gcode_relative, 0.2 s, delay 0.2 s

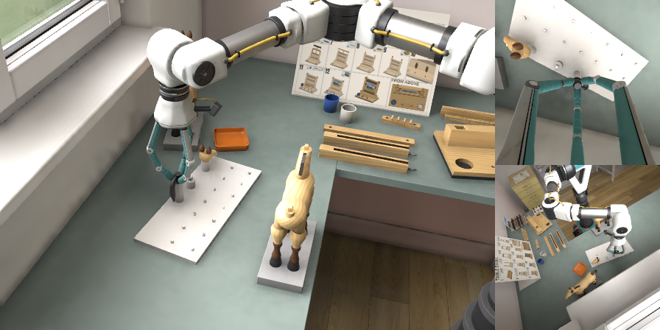R 710 -115 822, 0 0 -100, 17 99 0, 13, tips 0 -13 199, 11 7 199, -11 6 199. Base. Camera 366 727 1535, 17 -78 -60, -97 -25 5

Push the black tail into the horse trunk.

G91 G1 X0.2 Y0.1 Z0.7 A0.0 B0.0 C0.0 S0.0
M100 (thumb) 0.0 -2.7 0.4
M100 (index) 2.1 1.3 0.0
M100 (middle) -1.1 1.1 0.9
